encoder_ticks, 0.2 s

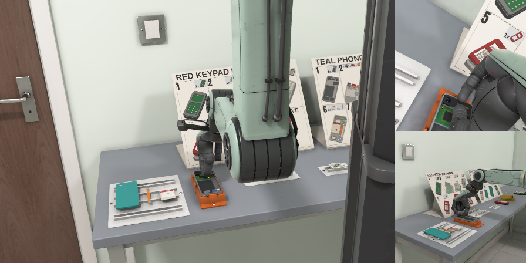R joints 69 -6 96 6 -56 1, 284 -403 828, 9 9 -99, 35 -93 -6, 0, tips 23 42 129, 25 69 130, 8 52 84, -13 50 74. Torso joints 790. Base. Camera 8 562 1350, 27 -89 -37, -96 -26 -6
2831,1984,3140,2115,1405,2059,0,23,42,129,25,69,130,8,52,84,-13,50,74,790,0,0,2048

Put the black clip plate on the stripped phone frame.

2831,1985,3139,2115,1405,2059,2,23,41,129,25,71,130,8,52,84,-13,49,75,790,0,0,2048
